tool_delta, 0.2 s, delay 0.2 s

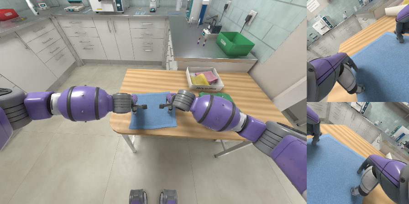R 88 495 351, -3 100 1, -6 -1 100, 29, tips 14 16 124, 15 77 125, 7 44 74, -10 40 66. L -102 494 340, 3 100 1, 6 1 -100, 28, tips 15 -17 124, 15 -77 125, 7 -44 74, -10 -40 66. Base. Head 0 52. Camera 1311, 0 78 62, 100 0 0

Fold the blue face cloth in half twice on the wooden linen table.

R500500502500500500478t501515498i501486498m500500495r500500496 L500499503500500500477t501485498i501514498m500500495r500500496
